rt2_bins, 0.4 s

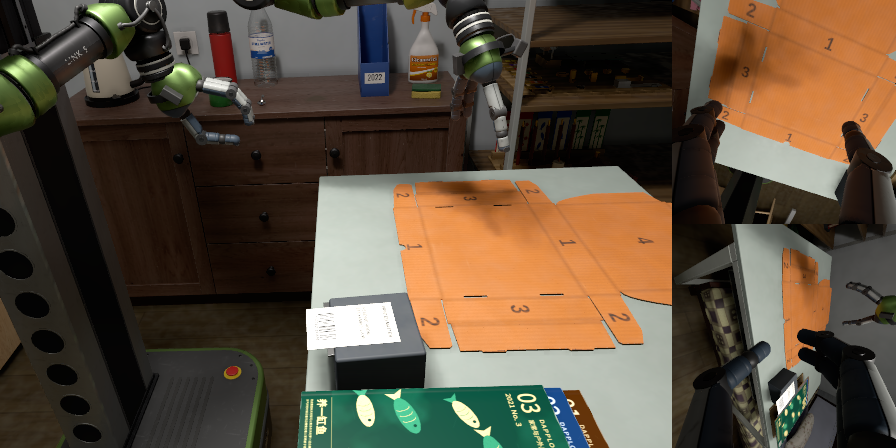R 302 -42 224, 78 7 -62, 61 5 79, 29, tips 0 -24 145, 12 23 146, -12 23 146. L 715 -39 210, 14 8 -99, 26 -96 -4, 126, tips 0 75 145, 12 -74 147, -12 -74 147. Base. Camera 488 -889 526, -3 86 -51, 100 1 -4

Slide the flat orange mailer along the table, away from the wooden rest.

0 128 128 99 128 128 128 195 128 128 128 128 128 128 128 128 128 128 128 99 128 128 128 0 128 128 128 128 128 128 128 128 128 128 128 128
